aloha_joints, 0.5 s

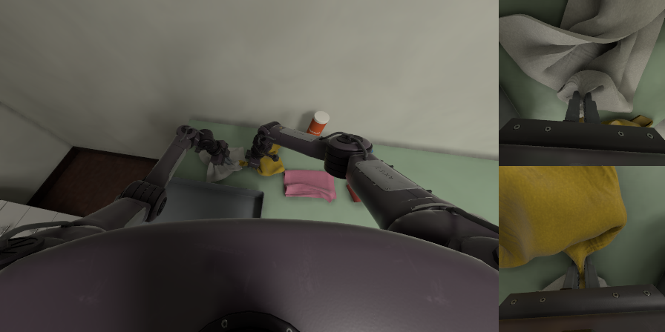R joints 59 6 -97 44 -50 -4 45, 530 -2 18, 4 25 -97, -98 18 0, 8. L joints 31 12 -22 50 -67 -45 -25, 535 105 42, 2 -36 -93, 98 -17 9, 6. Torso joints 871. Base. Head 0 62. Camera 121 1 782, 47 0 -89, 0 -100 0
[0.547, 0.207, -0.380, 0.876, -1.165, -0.785, -0.428, 0.06, 1.030, 0.106, -1.695, 0.774, -0.867, -0.066, 0.784, 0.07, 0.871, 0.000, 0.000, 0.000, 0.001, 1.082]

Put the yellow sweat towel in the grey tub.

[0.543, 0.191, -0.361, 0.914, -1.186, -0.889, -0.259, 0.00, 1.074, 0.154, -1.724, 0.885, -0.903, -0.084, 0.725, 0.04, 0.871, 0.000, 0.000, 0.000, 0.000, 1.082]
